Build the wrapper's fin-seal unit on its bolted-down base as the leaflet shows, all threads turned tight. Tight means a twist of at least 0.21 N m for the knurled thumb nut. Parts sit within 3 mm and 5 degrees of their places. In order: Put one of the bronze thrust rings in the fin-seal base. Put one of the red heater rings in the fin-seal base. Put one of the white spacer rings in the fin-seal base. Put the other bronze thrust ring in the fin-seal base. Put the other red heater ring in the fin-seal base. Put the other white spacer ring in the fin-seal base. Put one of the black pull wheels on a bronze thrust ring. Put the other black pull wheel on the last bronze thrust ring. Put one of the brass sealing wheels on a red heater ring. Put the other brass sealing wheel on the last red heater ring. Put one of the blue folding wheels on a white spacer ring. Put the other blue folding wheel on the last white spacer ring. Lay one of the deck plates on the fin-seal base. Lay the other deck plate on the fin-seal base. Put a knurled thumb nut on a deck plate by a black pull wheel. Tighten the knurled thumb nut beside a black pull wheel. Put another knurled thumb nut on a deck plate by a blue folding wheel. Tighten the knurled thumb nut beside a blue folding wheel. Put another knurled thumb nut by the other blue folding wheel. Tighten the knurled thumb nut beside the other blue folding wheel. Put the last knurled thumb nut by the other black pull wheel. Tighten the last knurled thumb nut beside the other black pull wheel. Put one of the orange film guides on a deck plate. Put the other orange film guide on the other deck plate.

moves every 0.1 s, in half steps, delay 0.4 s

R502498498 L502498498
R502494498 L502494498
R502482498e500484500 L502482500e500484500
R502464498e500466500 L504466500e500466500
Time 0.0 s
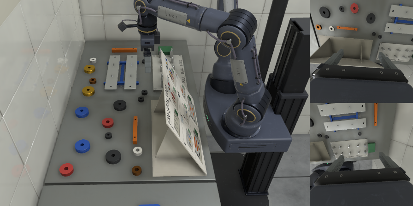C540 R499648597500600500498500600110e577602597 L494656493500600500498500600110e561599451

R504452500e498458500 L504454498e500456500
R504446500e498458502 L502448498e500458502
R502450498e496460502 L502450498e498458502
R502456498e498460500 L502456500e498460500
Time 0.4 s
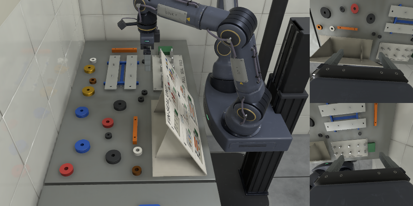C540 R499645596500600500498500600110e577601597 L494653493500600500498500600110e561598451

R502458498e498458500 L502456498e498460500
R502460498e500460500 L502460498e498460500
R502460500e500460502 L502460498e500460500
R504466500e500460502 L502466498e500460500
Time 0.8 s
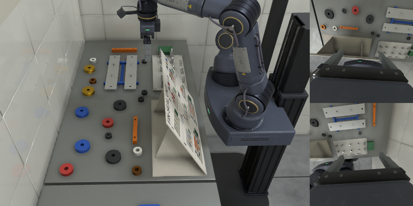C540 R499635597500600500498500600110e576592597 L495643493500600500498500600110e561589451

R504478498e502466500 L502478500e500466500
hold
hold
hold
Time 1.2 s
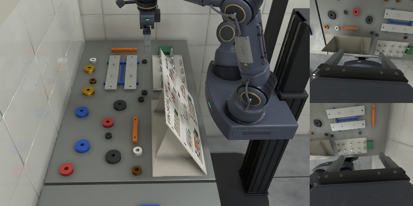C540 R499626597500600500498500600110e576583597 L494634493500600500498500600110e561580451

hold
L504498498
B503504500
B510513501
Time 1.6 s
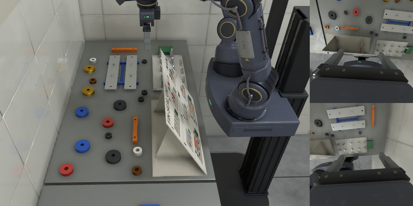C540 R499625596500600500498500600110e577578597 L494632493500600500498500600110e561575451

B518525501
B523531501
R498498492 B521528501
B513518501
hold
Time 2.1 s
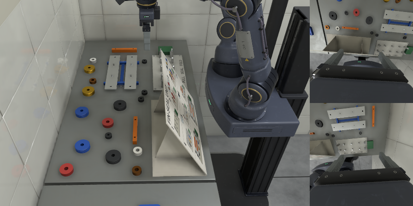C540 R498625595500600500498500600110e575578595 L494632492500600500498500600110e559576449

hold
hold
hold
hold
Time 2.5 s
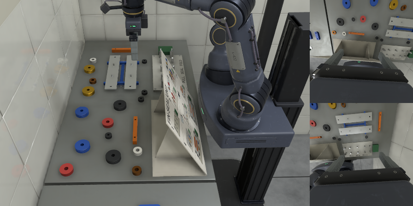C540 R488625581501600500497500600110e567578583 L484633478501600500497500600110e551576437

hold
hold
hold
hold
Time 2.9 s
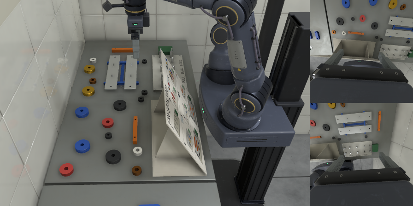C540 R490625583500600500497500600110e567578583 L485632479500600500497500600110e551576437

hold
R488516492500500500460
R474536484500500500460
R462554479500500500460
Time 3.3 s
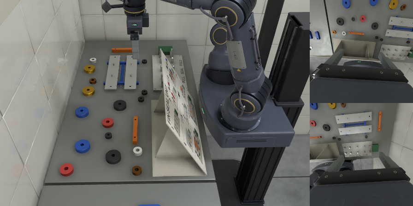C540 R489625582500600500497500600110e567578583 L485632479500600500497500600110e551576437

R454564475
R445574471500500502460
R443578469500500502463
R441580469
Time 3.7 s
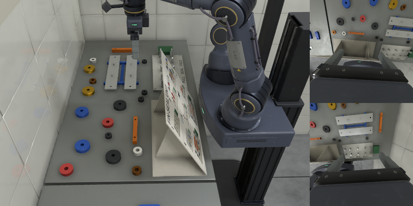C540 R485630580500600500497500600106e564579584 L485632479500600500497500600110e551576437

R439582467
R439580469
R441580469e424550505
R441582469
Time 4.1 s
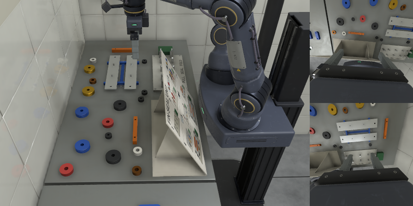C540 R473647574500600500497500600049e552584588 L485632479500600500497500600110e551576437

R439580469
R439582467
R439582469
R437582469
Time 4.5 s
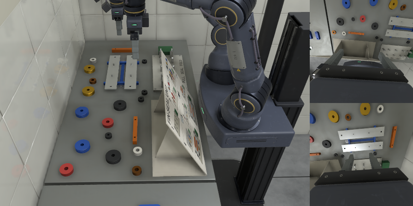C540 R460665568501600500497500600048e536594589 L485632479500600500497500600110e552576437

R439580469
R439582469
R441578471
R450568475
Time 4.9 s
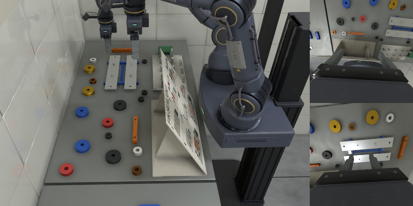C540 R446683561501600500497500600048e521606586 L485632479500600500497500600110e552575437

R458556479
R468544483
R476532486
R486516492
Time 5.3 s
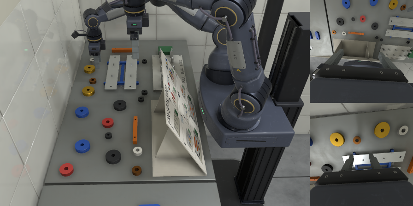C540 R433701554501600500497500600048e507621578 L485632479500600500497500600110e552575437

hold
hold
hold
hold
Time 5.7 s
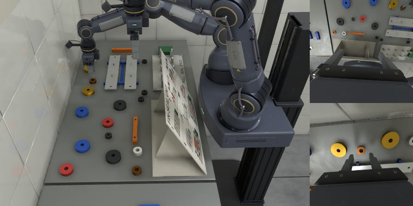C540 R426710551500600500497500600048e500632570 L485632479500600500497500600110e552575437

hold
R504496500
hold
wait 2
R502516498
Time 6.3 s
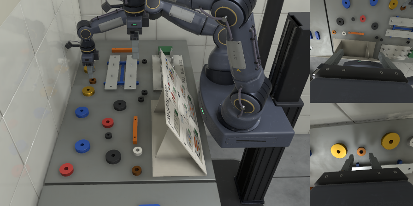C540 R426710551500600500497500600048e500632570 L485632479500600500497500600110e552575437

R500532498e492530500
R500540498
R502538500500502500500
R502528500
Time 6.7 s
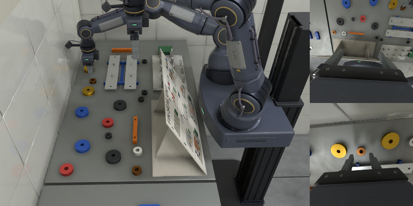C540 R426710551500600500497500600048e500632570 L485632479500600500497500600110e552575437

R502520500
R502510500
hold
hold
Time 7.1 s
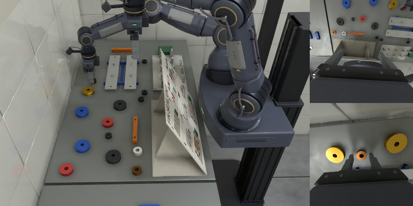C540 R426719551500600500498500600048e499637570 L485632479500600500497500600110e552575437

hold
R504498498500500500460
R504498498500500500460
R502498500500500500460
hold
R502498498500500500460
R502498498502500500466
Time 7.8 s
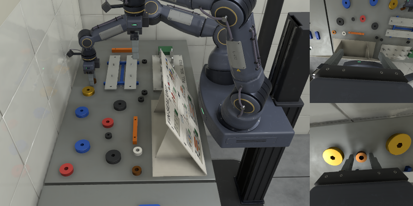C540 R426721551500600500498500600048e498639570 L485632479500600500497500600110e552575437

hold
hold
R504486500
R504464500
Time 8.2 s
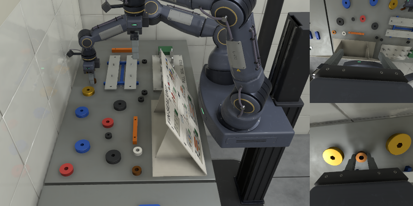C540 R426721551500600500498500600034e498639570 L485632479500600500497500600110e552575437

R508440500
R520428500
R544432499
R574446501
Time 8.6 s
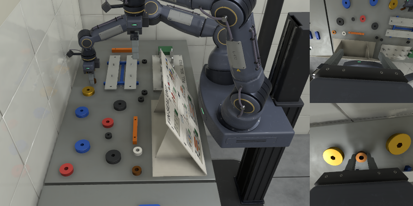C540 R426720551500600501498499600033e498638570 L485632479500600500497500600110e552575437

R596462500e555426555
R604472500
R604480498
R608484498
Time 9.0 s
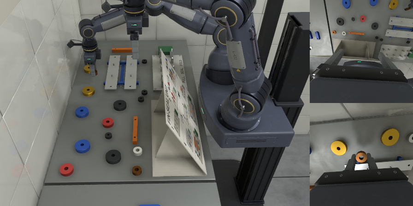C540 R430707551500600501498499600033e503627573 L485632479500600500497500600110e552575437

R608484498
R608484500
R608486500e566452521
R606486500
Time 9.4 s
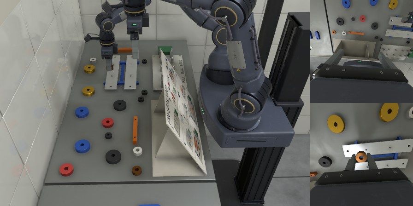C540 R451701551499600501498499600033e516611584 L485632479500600500497500600110e552575437

R608486500
R606488498
R604494498
R600502498
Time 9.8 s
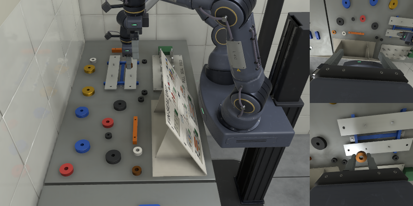C540 R474698551500600501498499600033e530598588 L485632479500600500497500600110e552576437

R588516498
R564532499
R536542499e482512512
R514542500
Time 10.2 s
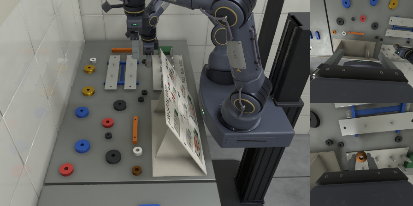C540 R497696552500600501498499600033e545588588 L485632479500600500497500600110e551576437

R504532500
hold
R502500498
hold
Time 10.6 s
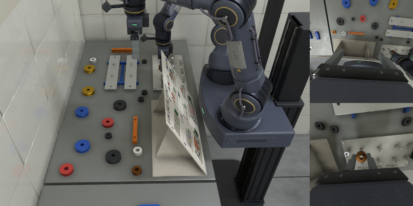C540 R510701552500600501498499600033e549586588 L485632479500600500497500600110e551576437

hold
R502500500
R500504498
R500508498
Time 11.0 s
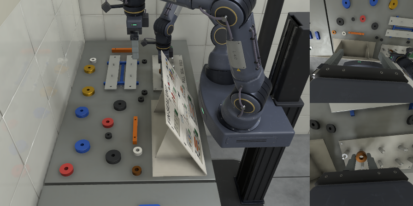C540 R511707552500600501498499600033e545588589 L485632479500600500497500600110e551575437

R502510498
R502510498
R502510498
R502510500
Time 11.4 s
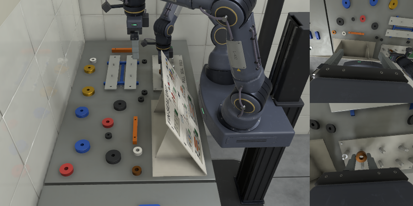C540 R511707551500600501498499600033e545589589 L485632479500600500497500600110e551575437

R502510498
R502510498
R502510498
R502510500
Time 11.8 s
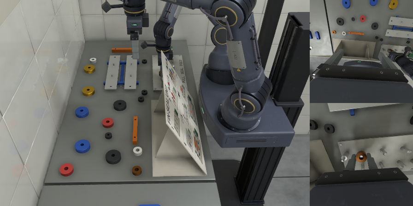C540 R511710551500600501498499600033e542590589 L485632479500600500497500600110e551575437

R502510498
R502510498
R502508498
R504508500
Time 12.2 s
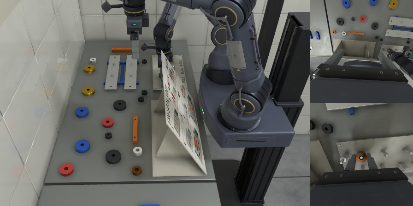C540 R511712551500600501498499600033e540591589 L485632479500600500497500600110e551575437

R502510500
R502510498
R502510498
R502508498
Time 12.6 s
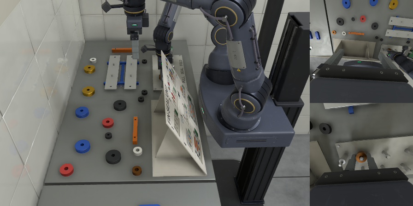C540 R511715551500600501498499600033e538593589 L485632479500600500497500600110e551575437

hold
R502498500
hold
R502498498
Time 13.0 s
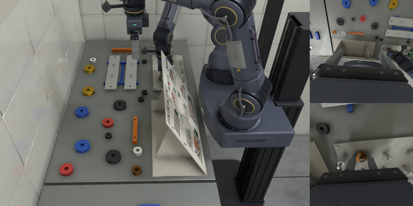C540 R511717551500600501498499600033e535594589 L485632479500600500497500600110e551575437

hold
hold
hold
R502498498500500500510
hold
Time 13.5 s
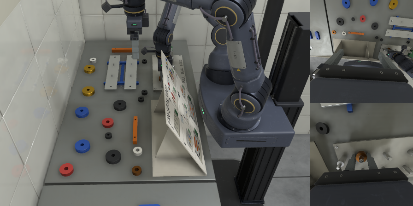C540 R511717552500600500498500600033e535595589 L485632479500600500497500600110e551575437

hold
hold
R502494500 L506500494
R502476500 L518508480
R502454500 L531516459
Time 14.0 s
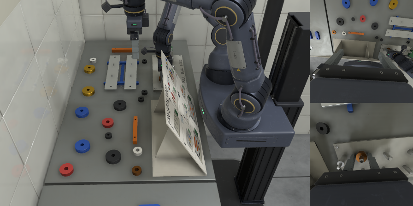C540 R511717551500600501498499600043e535595589 L485632479500600500497500600110e551575437

R502434498 L543520443
R500426494500498500500 L551524431
R482430476500488500500 L557530423
R463446453500476500500 L560534419
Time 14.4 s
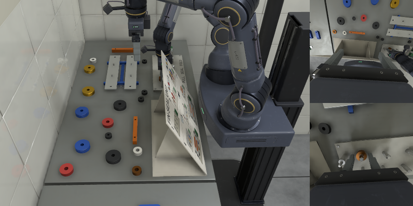C540 R511714552500600501498499600043e537593589 L487634476500600500497500600110e553575436

R449472433498470500500 L562534417
R443494425498470500500 L562534415
R441508423500470500500e412544482 L562534417
R439512421500468500500e409550474 L564534417
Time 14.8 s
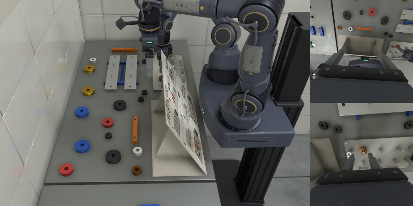C540 R509701549500600501494499600043e548586587 L497639463500600500497500600110e565574426

R441514423500468500500e417548466 L562532419
R438516421500468502500e421550457 L564536417
R439516423500470502500 L561542421
R439516425500470502500 L557550425
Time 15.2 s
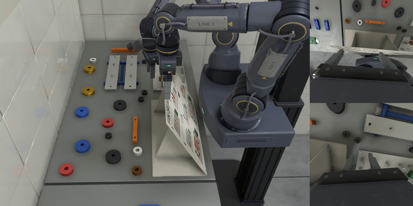C540 R495698532500600500469500595043e534592584 L512648443500600500497500600110e582575418

R438516421498468500500 L553562431
R441516423498468500500 L545568443
R439516423500468502500 L533568459
R439516425500468502500 L522562476
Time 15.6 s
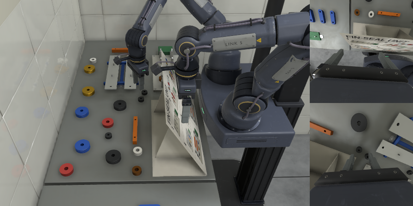C540 R484701517500600500450500587043e517603575 L523655428500600500497500600110e598578414

R441516427498470502500 L512554488
R445514431498472502500e471556435 L506542496
R453512439500476502500e479550438 L504522500
R461510451500480502500e485542444
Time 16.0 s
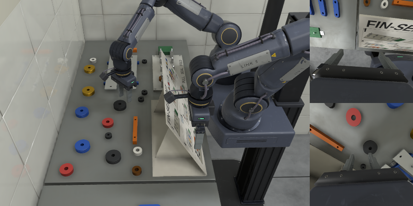C540 R468706497501600500429500570043e505614561 L533672414500600500497500600110e604579415

R469506463500484502500
R477504472498488500500
R488502484498492500500
hold
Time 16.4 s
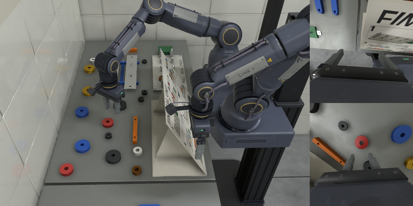C540 R457709483501600500416501554043e499626546 L534679413500600500497500600110e599577416

R502498502500500502500
hold
hold
hold
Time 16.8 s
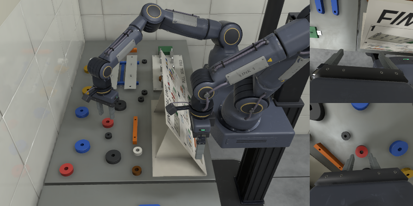C540 R453710477501600500412501547043e498631539 L534679413500600500497500600110e600577416

hold
hold
R502498504 L502498504
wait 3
R502500502500500500519
hold
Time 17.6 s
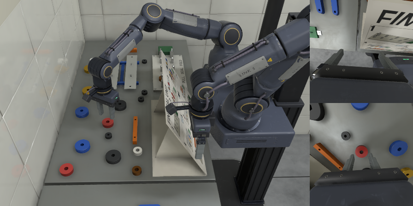C540 R453710478500600500412500548043e498631539 L534679413500600500497500600110e600577416

hold
hold
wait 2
R502502502
R502516500
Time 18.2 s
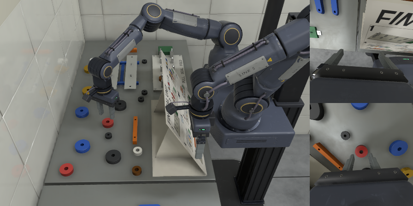C540 R453710478500600500412500548047e498631539 L534679413500600500497500600110e600577416

R502532500
R500538500
R500536502
R502530502
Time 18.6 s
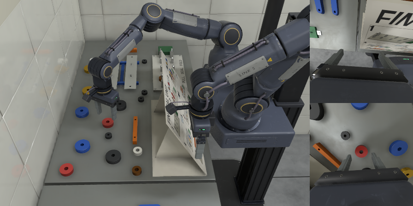C540 R453710478500600500412500548062e498631539 L534679413500600500497500600110e600577416

R502520502
hold
hold
hold
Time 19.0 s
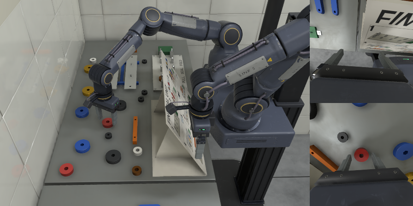C540 R453718478501600500412501548062e497635538 L534679413500600500497500600110e600577416

hold
R502498502500500500460
R502498502500500500460
R502498502500500500460
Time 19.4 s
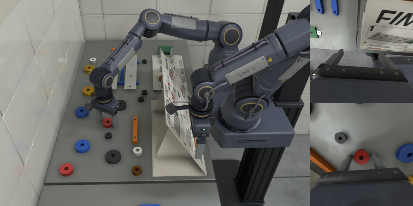C540 R453721478500600500412500548062e496636537 L534679413500600500497500600110e600577416

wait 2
R502498502500500502460
R502498500500500502490
R502500502500500500490
R502494502500500500490
R502474502
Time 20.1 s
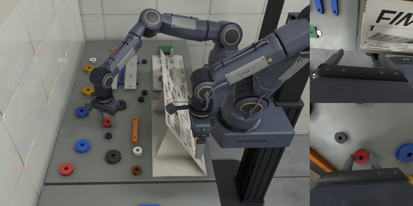C540 R453721478501600500412501548047e496636537 L534679413500600500497500600110e600577416

R502450504500502500500
R510434514500506500500e506466522 L504498502
R519430528500512500500
R533442555498520500500
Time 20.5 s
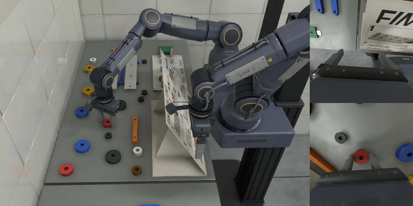C540 R453721478500600500412500548047e497636537 L534679413500600500497500600110e600577416

R549460575498526500500
R556472587500528498500
R560480591500528498500
R560486593500528498500e540454581
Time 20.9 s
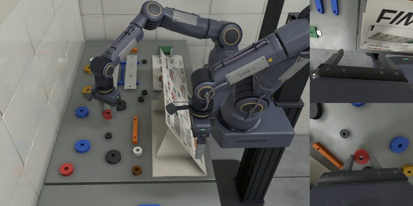C540 R454708481500600500415500552047e498628542 L534679413500600500497500600110e600577416

R558488591500528498500e545456575
R558488591500528498500e551456569
R560488591500528500500e557456565
R560488591502528500500e563458561
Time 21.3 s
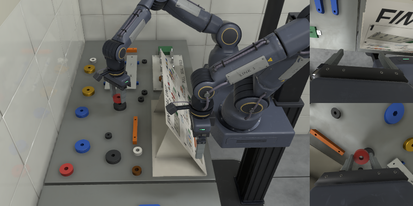C540 R464702495499600499425500566047e505614560 L534679414500600500497500600110e600577416

R558488589502528498500
R558490589500526498500
R558488591500528500500
R558488589500528500500
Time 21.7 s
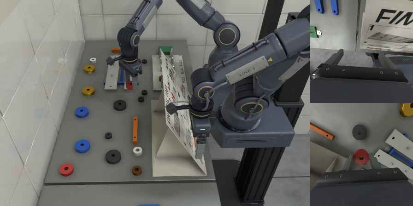C540 R476700515500600499440500580047e516604576 L534679414500600500497500600110e600577416

R558490587500528500500
R558492589500528500500
R558494589500526500500
R558500587500526498500
